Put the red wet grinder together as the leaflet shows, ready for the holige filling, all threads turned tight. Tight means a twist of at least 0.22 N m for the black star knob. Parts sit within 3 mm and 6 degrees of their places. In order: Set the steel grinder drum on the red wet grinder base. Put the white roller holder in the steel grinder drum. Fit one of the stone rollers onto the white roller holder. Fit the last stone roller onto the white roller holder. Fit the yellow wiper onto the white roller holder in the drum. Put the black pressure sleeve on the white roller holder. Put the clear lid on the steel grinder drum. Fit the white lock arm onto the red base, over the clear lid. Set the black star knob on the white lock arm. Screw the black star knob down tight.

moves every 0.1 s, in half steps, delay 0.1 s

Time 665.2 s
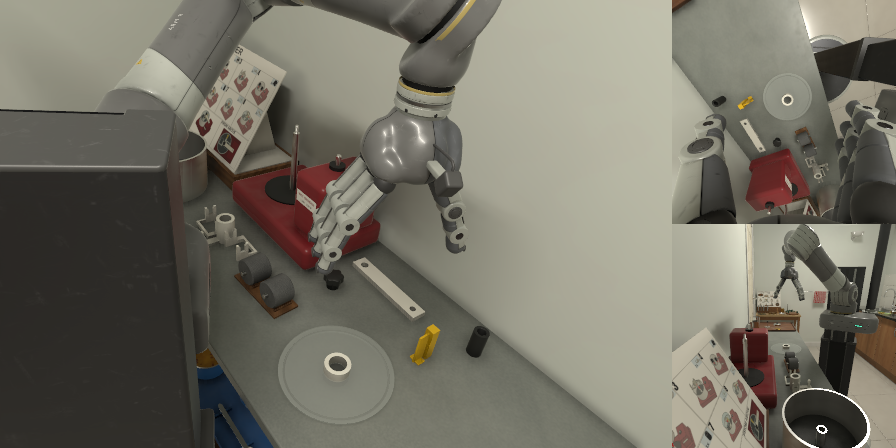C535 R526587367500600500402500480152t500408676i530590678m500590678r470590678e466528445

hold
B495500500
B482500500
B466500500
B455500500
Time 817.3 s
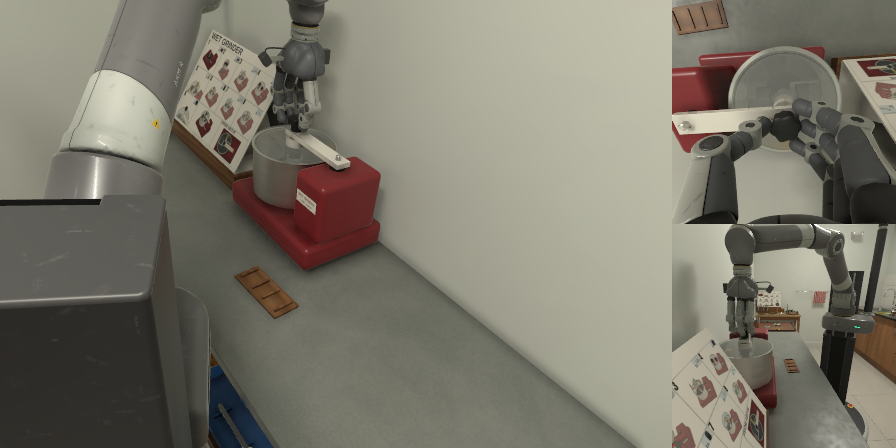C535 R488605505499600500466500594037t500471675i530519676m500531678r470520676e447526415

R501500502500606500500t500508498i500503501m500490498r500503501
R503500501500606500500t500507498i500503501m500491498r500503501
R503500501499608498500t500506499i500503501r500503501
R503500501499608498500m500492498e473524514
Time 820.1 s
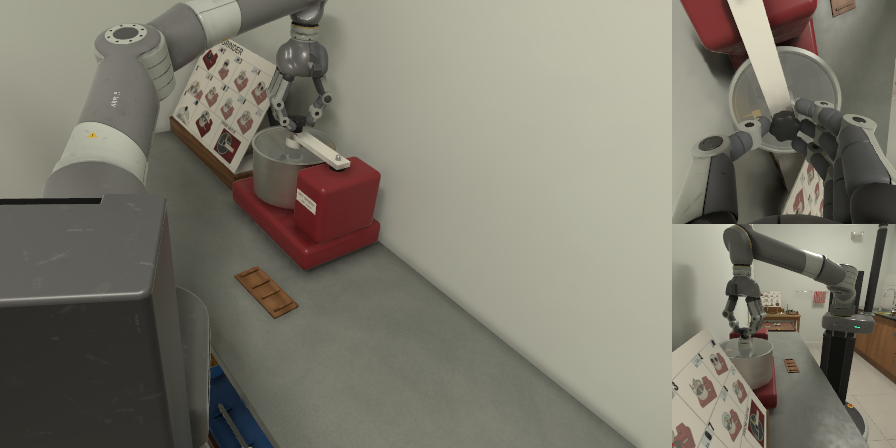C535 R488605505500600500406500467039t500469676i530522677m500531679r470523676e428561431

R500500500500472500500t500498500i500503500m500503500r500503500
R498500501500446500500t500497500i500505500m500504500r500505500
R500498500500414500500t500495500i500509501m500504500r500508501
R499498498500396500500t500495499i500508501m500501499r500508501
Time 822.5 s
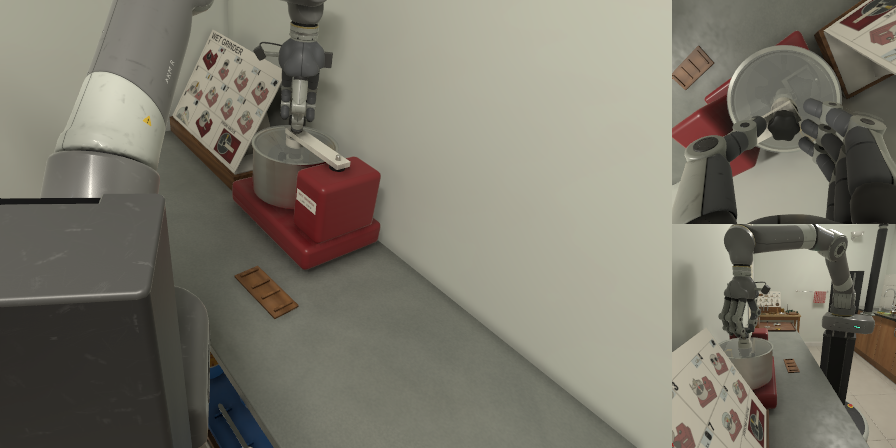C535 R488605505500600500475500597047t500464676i530534678m500534678r470534678e448526415

R499500498500396500500
R500500500500418500500
R500500500500460500500
hold
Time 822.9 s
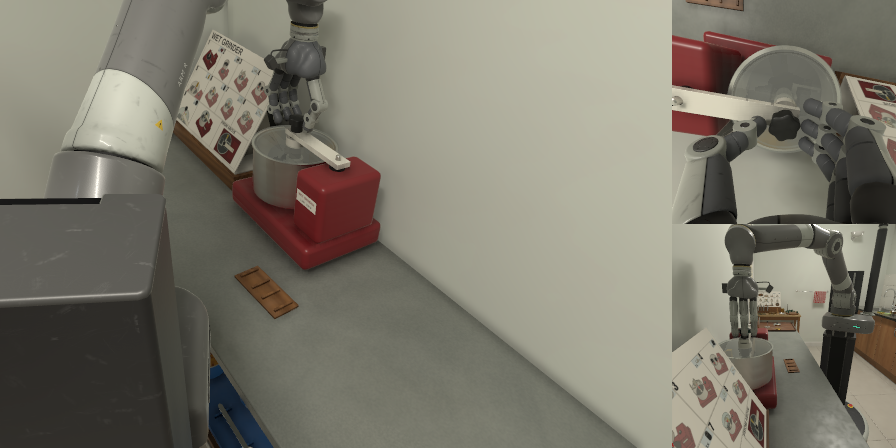C535 R488605505500600500426500567047t500464676i530534678m500534678r470534678e452525414

R499500498500500500500
hold
R500500500
R500500500500502500500t500507500i500492500m500493500r500493500
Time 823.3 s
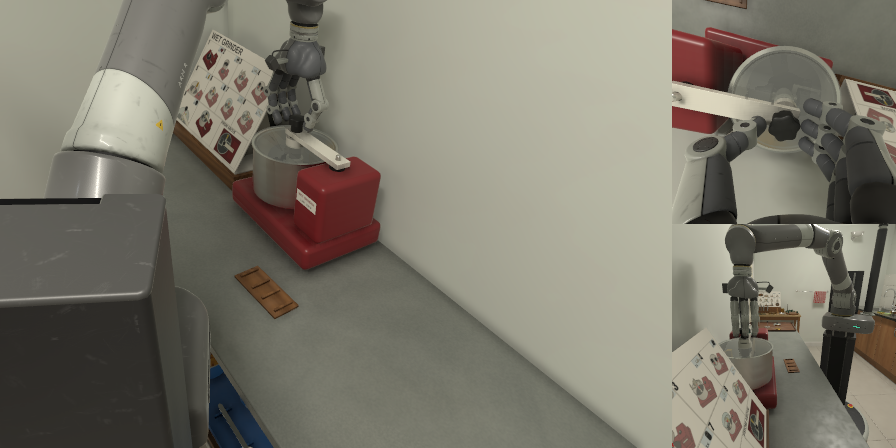C535 R488605505500600500426500567047t500464676i530534678m500534678r470534678e452525414

R500500500500504500500t500511500i500488500m500488500r500488500
R500500500500506500500t500511500i500488500m500488500r500488500
R500500500500508500500t500503499i500499499m500498499r500500499
R500502500500512500500t500513495i500497498m500492497r500498498
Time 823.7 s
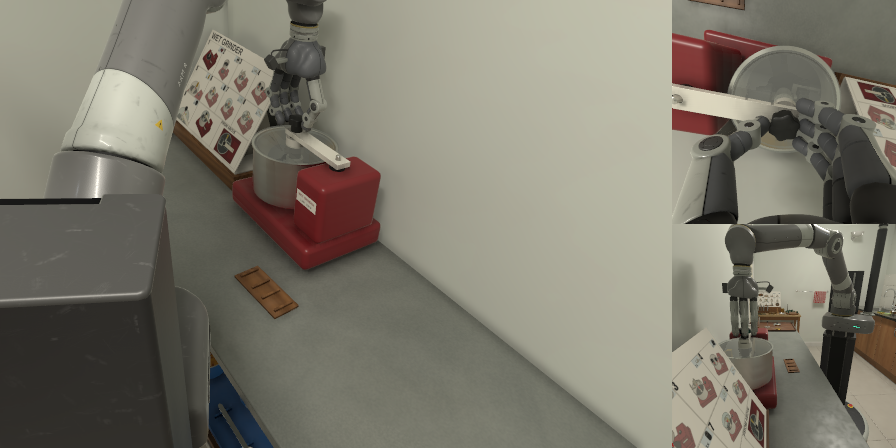C535 R488605505500600500429500570038t500469677i530523678m500530679r470523678e452525414

R500502500500522500500t500524490i500493496m500485494r500493496
R500500500500544500500t500528488i500489496m500482494r500489496e485506507
R498500501500574500500t500528489i500489497m500479494r500489497
R498498504500596500500m500477494
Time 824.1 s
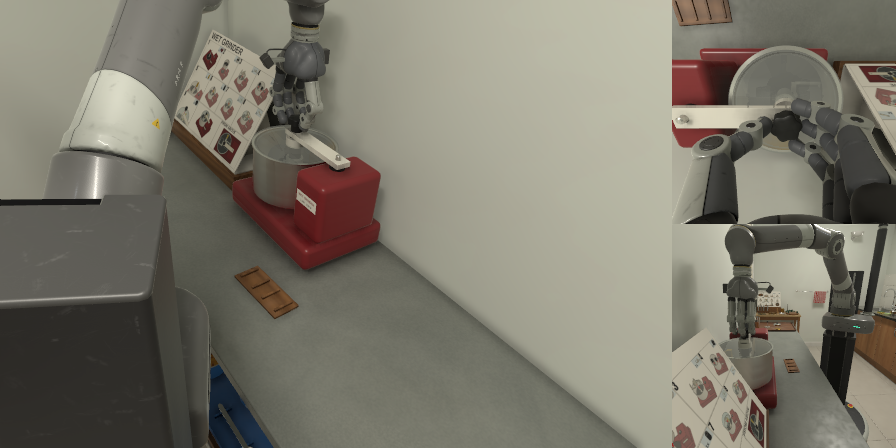C535 R488606504500600500449500586036t500473674i530516674m500532678r470517674e450525414

R498498504500604500500m500475494
R500498504499604498500r500498500
R500498504499608498500m500475493e472520515
R502498503499610498500
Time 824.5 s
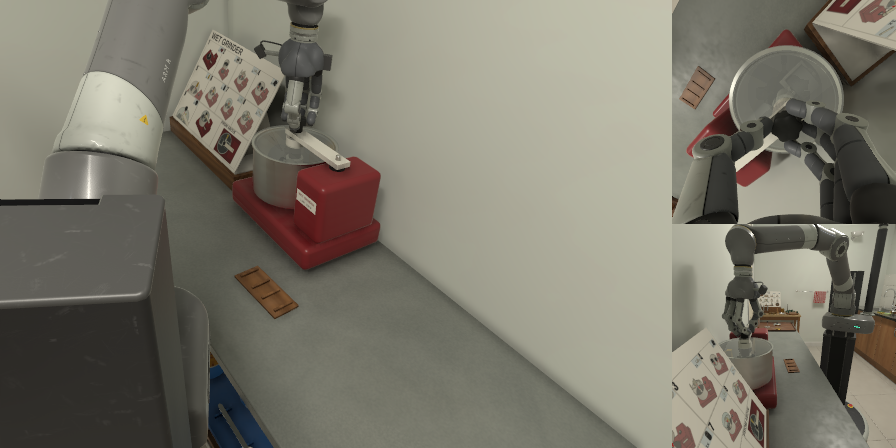C535 R487606504500600500536500593036t500473675i530511673m500533678r470512673e443528417

R502498503500610500500
R502498503498610501500
R504498502498610501500
R504498502500610500500t500527490i500498500m500473493r500498500e475528517
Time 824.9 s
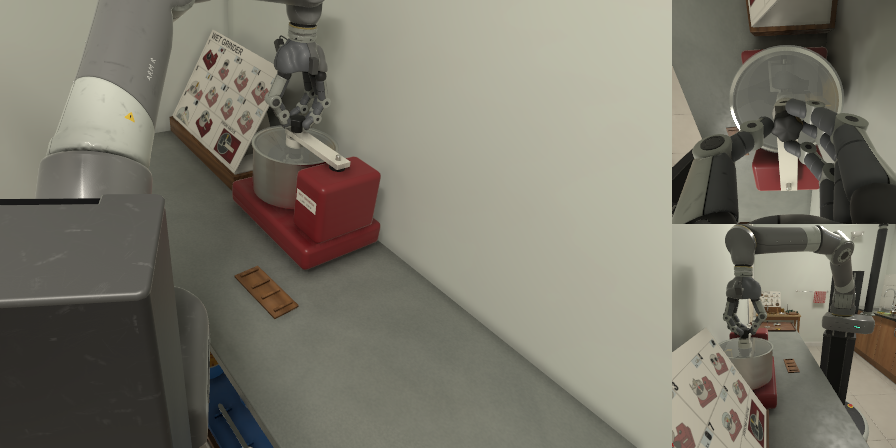C535 R487606505500600500593500535036t500474675i530511673m500533678r470511673e438532419

R504498500500610500500
R504498500498610501500
R504498500498610501500t500527488m500470491r500498499
R506500499498610501500
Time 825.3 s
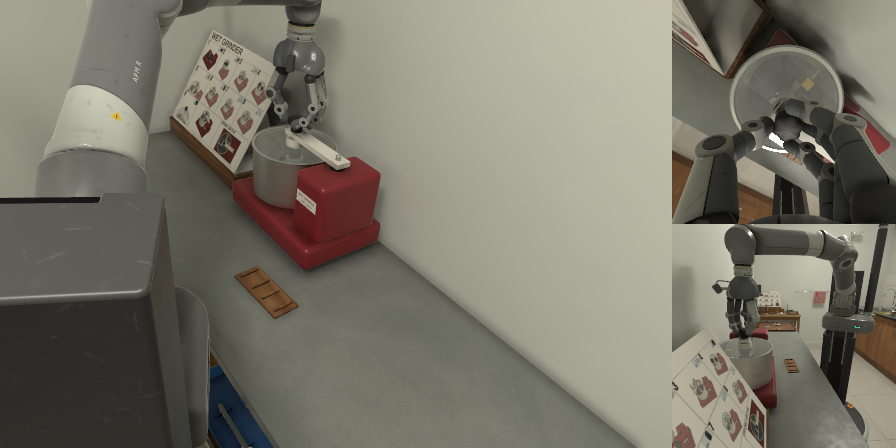C535 R487606506500600500589500454036t500474675i530509673m500534679r470510674e433538423

R506500499501612502500e487538517
R505498497501612502500
R505498497500612500500
R505498497500610500500
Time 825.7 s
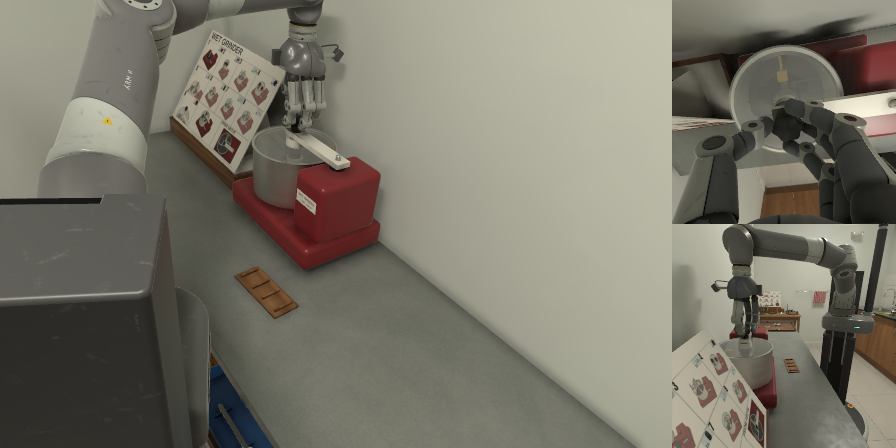C535 R488606506500600500524500403036t500474675i530509673m500534679r470510673e431547426

R507498496501610502500
R507498496501598502500e492536514
R504498495500558500500e493524509
hold
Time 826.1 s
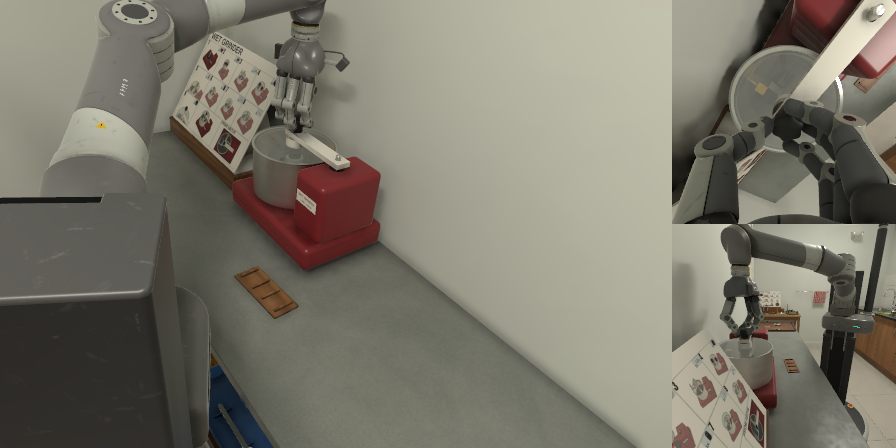C535 R488606506500600499463499407036t500475675i530508673m500534679r470509673e430552429

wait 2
Rt500517494m500480495
R501496495t500504499m500495499
Rt500499500i500501500m500501500r500501500
R502494496t500498500i500503500m500502500r500503500
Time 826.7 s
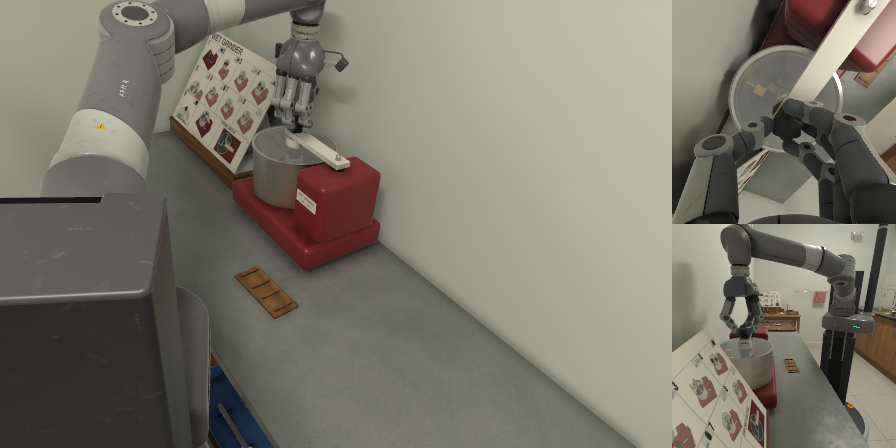C535 R488606506500600499461499408038t500473676i530508673m500535679r470509673e430553429

Rt500498500i500504501m500504500r500505501
Rt500496499i500509501m500505499r500509501
Rt500485500i500524504m500512500r500521504
R499500498t500484500i500525504m500509499r500529504
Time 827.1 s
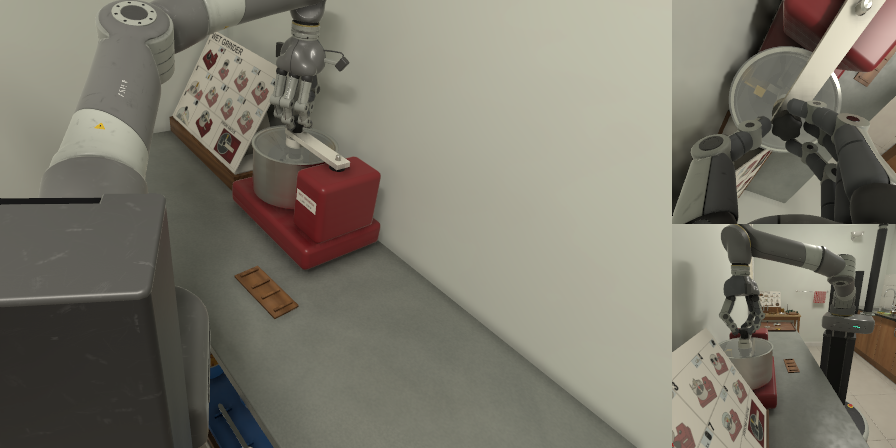C535 R489605506500600499459499409046t500470675i530514674m500539679r470516674e430553429

Rt500489500i500521503m500503499r500522503
R500498500t500498500i500509501m500495499r500509501
R500478500t500494501i500511501m500503500r500509501
R500454496t500486500i500517500m500513500r500515500
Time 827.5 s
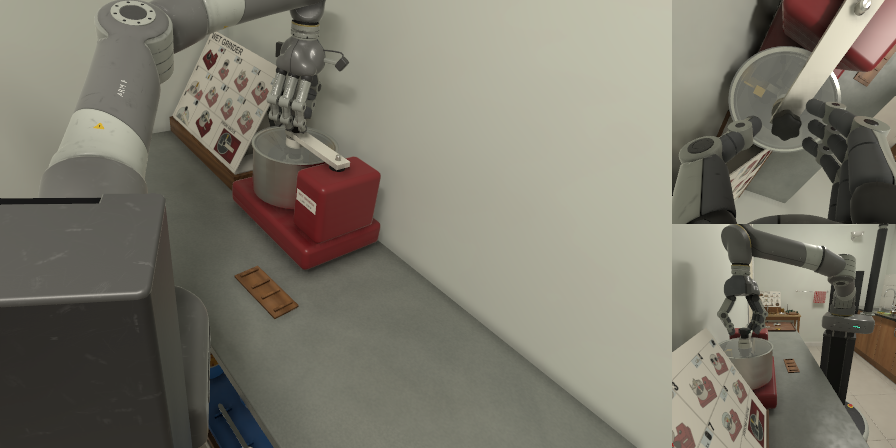C535 R488603506500600499459499409062t500457676i530538678m500543678r470540678e430552428

R493440474t500477500i500524500m500522500r500523500
R485438448t500474500i500527500m500524500r500526500
R478448425i500519500m500516500
R476460409500500500500
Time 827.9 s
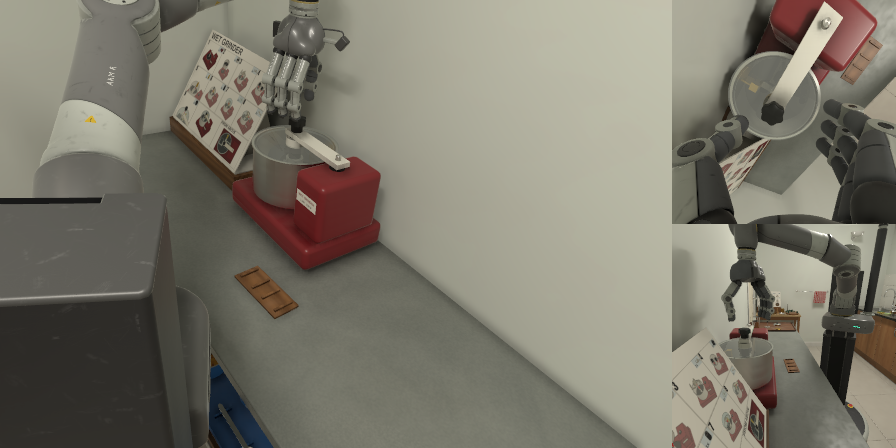C535 R486592498500600500459500409107t500435676i530564678m500566679r470564678e427545425

R476468405
R475470403e434460449
R476472409
R478474417
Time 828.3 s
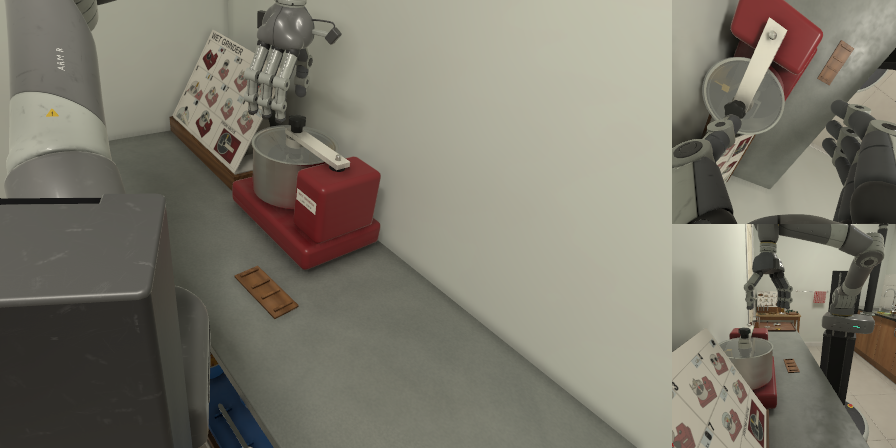C535 R481584477500600501459501409118t500429676i530570678m500570678r470570678e410534413

R483480433
R487486452
R493492474
hold
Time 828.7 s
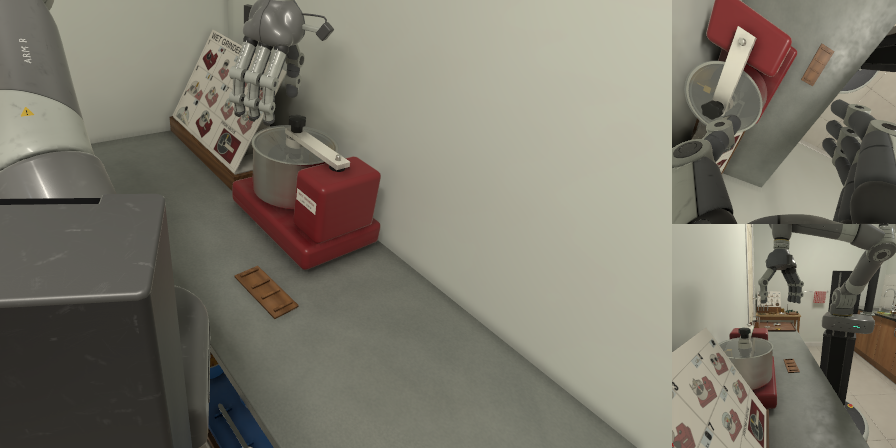C535 R478580464500600501459501409119t500428676i530570678m500570678r470570678e401528403

hold
hold
hold
hold
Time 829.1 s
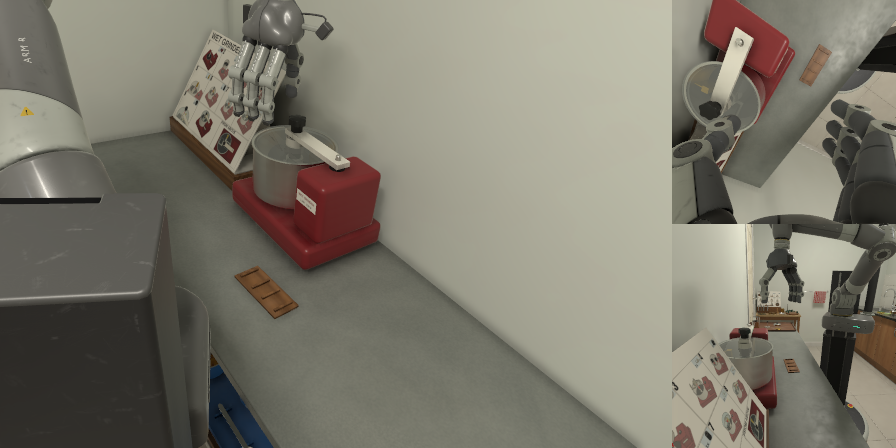C535 R478580464500600500459500409119t500428676i530570678m500570678r470570678e402527403

hold
hold
hold
hold
